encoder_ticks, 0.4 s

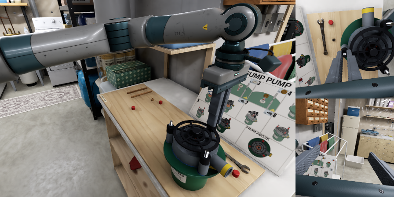R joints 46 75 8 142 -116 72 47, 520 -382 536, 98 19 -7, 18 -98 -3, 128. L joints 95 2 -83 71 -88 98 -16, 650 -81 204, 0 0 -100, -100 -7 0, 12. Torso joints 661. Base. Camera 298 -293 491, 44 74 -50, 86 -52 -1
2569,2898,2143,3661,729,2870,2587,128,3128,2070,1099,2853,1050,3163,1861,12,661,0,0,2048

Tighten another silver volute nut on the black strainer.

2568,2898,2144,3661,729,2870,2587,128,3127,2068,1100,2854,1048,3165,1635,0,661,0,0,2048
